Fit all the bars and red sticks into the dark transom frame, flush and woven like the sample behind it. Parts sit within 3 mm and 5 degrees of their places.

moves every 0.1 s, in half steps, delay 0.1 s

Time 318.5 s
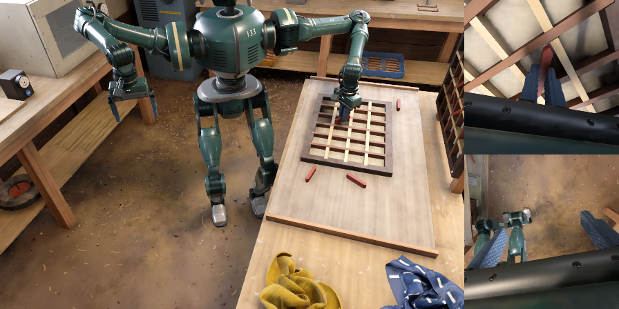C541 R412664487500600501402500480110e370606549 L602718544500600500455500589011e622645615

L500510500
L500514500
L500518500
L500518500
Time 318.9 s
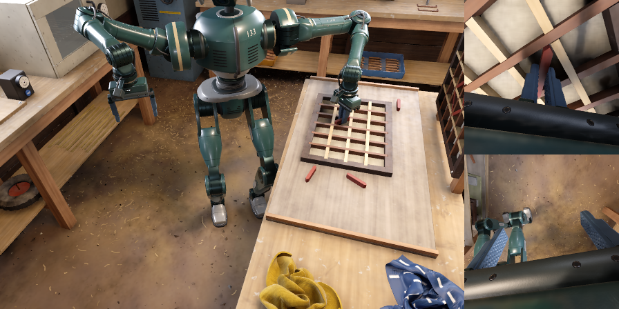C541 R412664487500600501402500480110e370606549 L602721544500600499455500589011e622645614

L500516500
L500510500
L500504500498502500500
hold
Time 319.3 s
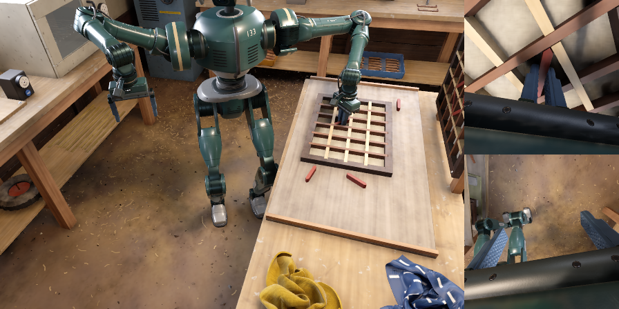C541 R412664487500600501402500480110e370606549 L602723544500600499455501589011e622645614

L500504500500500502500
hold
hold
L500504500500500500511
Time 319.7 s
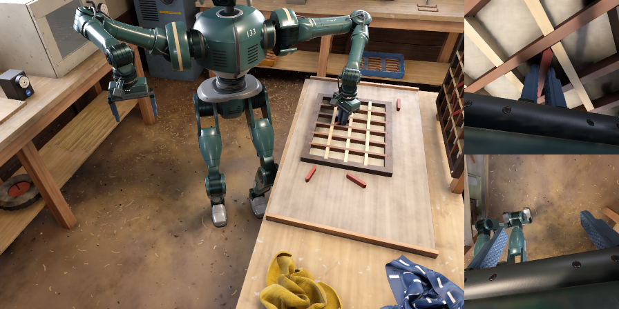C541 R412664487500600501402500480110e370606549 L602723544500600499455501589011e622645613

hold
hold
hold
L498498500
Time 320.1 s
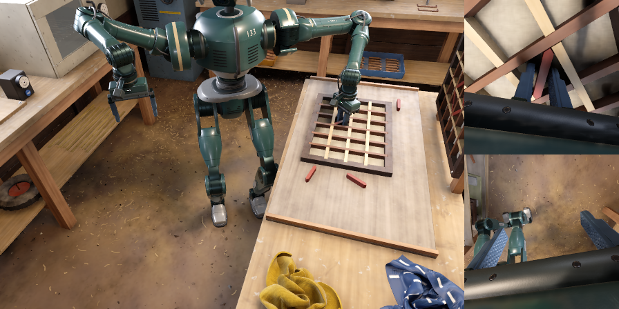C541 R412664487500600501402500480110e370606549 L602723544500600499455501589022e622645613

L498482500
L500464498
L497454492
L489454481500500500506
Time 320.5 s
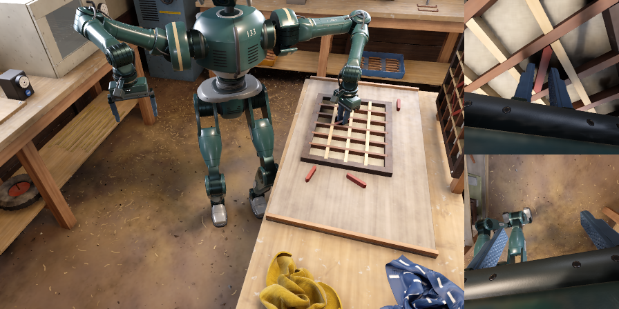C541 R412664487500600501402500480110e370606549 L602718544500600499455501589022e622645614

L478462466
L469474450
L459480431500494500500
L451484419500488500500
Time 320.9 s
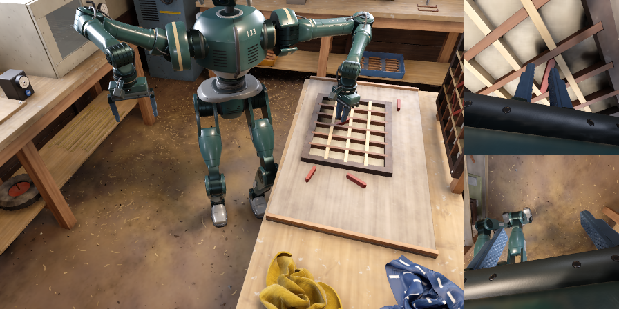C541 R412664487500600501402500480110e370606549 L597711536500600499455501589023e623644608

L448484414500480500500
L446486412500474500500e490478387
L446490412500472502500
L446492412498472500500
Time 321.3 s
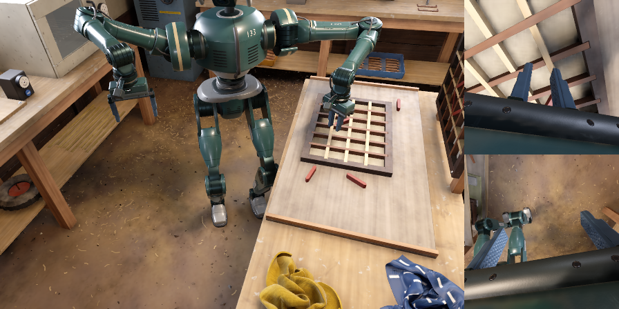C541 R412664487500600501402500480110e370606549 L585708517500600500441500581028e624641584

L446496414498472500500
L448500412500472500500
L446502410500470502500
L446506410498472500500
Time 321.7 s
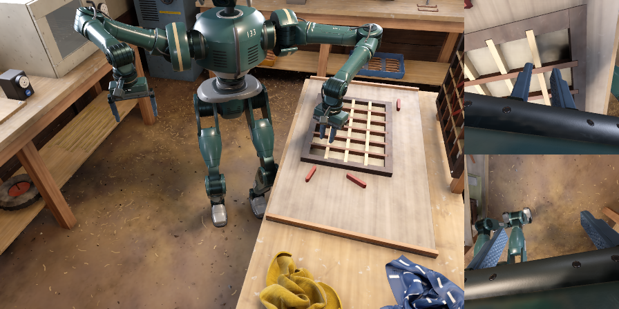C541 R412664487500600501402500480110e370606549 L574707498499600500426500567028e617638562

L446510412498478500500e442500414
L448512414498484500500
L455516427
L464518443500498500500
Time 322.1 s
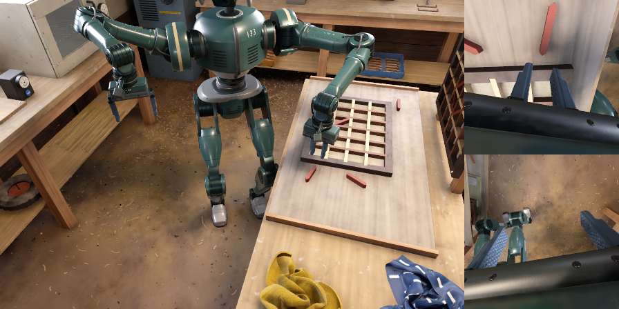C541 R412664487500600501402500480110e370606549 L561710479499600500416500555028e602640540

L477518460
L486518473
L495512486498500500500
hold
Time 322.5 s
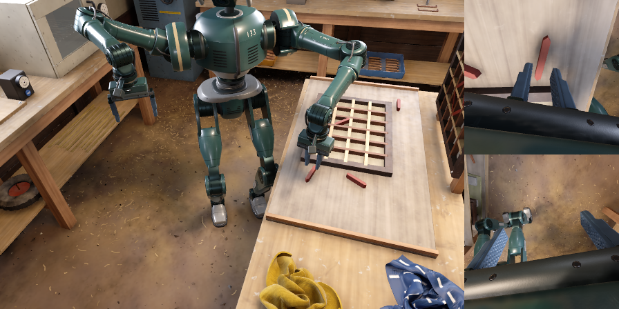C541 R412664487500600501402500480110e370606549 L557713472499600500416500554028e596642535

hold
L500500502
L500502500
L500512500
